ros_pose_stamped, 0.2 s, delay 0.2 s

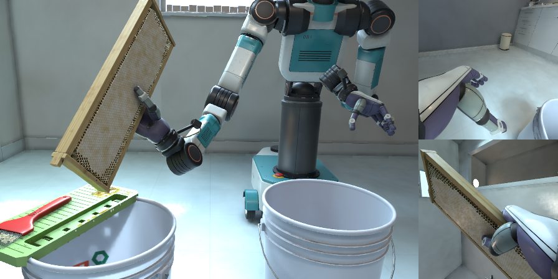R 608 -549 621, 59 -16 79, -49 -85 20, 22, tips 17 42 119, 20 81 124, 2 76 125, -13 74 119, -28 78 107. L 383 121 497, 65 -12 -75, -18 -98 0, 93, tips 15 10 122, 21 -103 119, 4 -105 123, -13 -106 119, -28 -102 98. Camera 1422 -373 705, -97 0 -24, -1 100 2
right_pose: {position: {x: 0.6075, y: -0.5491, z: 0.6210}, orientation: {x: 0.325, y: 0.012, z: 0.904, w: 0.277}}
right_gripper: {position: 0.0217}
right_thumb: {thumb_x: 0.0167, thumb_y: 0.0422, thumb_z: 0.1188}
right_index: {index_x: 0.0198, index_y: 0.0814, index_z: 0.1235}
right_middle: {middle_x: 0.0024, middle_y: 0.0764, middle_z: 0.1254}
right_ring: {ring_x: -0.0125, ring_y: 0.0739, ring_z: 0.1191}
right_little: {little_x: -0.0279, little_y: 0.0776, little_z: 0.1070}
left_pose: {position: {x: 0.3834, y: 0.1211, z: 0.4966}, orientation: {x: 0.933, y: -0.086, z: 0.349, w: 0.030}}
left_gripper: {position: 0.0931}
left_thumb: {thumb_x: 0.0150, thumb_y: 0.0098, thumb_z: 0.1220}
left_index: {index_x: 0.0213, index_y: -0.1034, index_z: 0.1191}
left_middle: {middle_x: 0.0040, middle_y: -0.1049, middle_z: 0.1229}
left_ring: {ring_x: -0.0126, ring_y: -0.1056, ring_z: 0.1194}
left_little: {little_x: -0.0284, little_y: -0.1015, little_z: 0.0984}

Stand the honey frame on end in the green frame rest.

right_pose: {position: {x: 0.6142, y: -0.5502, z: 0.5961}, orientation: {x: 0.338, y: 0.017, z: 0.897, w: 0.283}}
right_gripper: {position: 0.0068}
right_thumb: {thumb_x: 0.0207, thumb_y: 0.0718, thumb_z: 0.0994}
right_index: {index_x: 0.0205, index_y: 0.0729, index_z: 0.1236}
right_middle: {middle_x: 0.0048, middle_y: 0.0512, middle_z: 0.1175}
right_ring: {ring_x: -0.0125, ring_y: 0.0752, ring_z: 0.1193}
right_little: {little_x: -0.0278, little_y: 0.0776, little_z: 0.1071}
left_pose: {position: {x: 0.3826, y: 0.1212, z: 0.4970}, orientation: {x: 0.932, y: -0.086, z: 0.350, w: 0.031}}
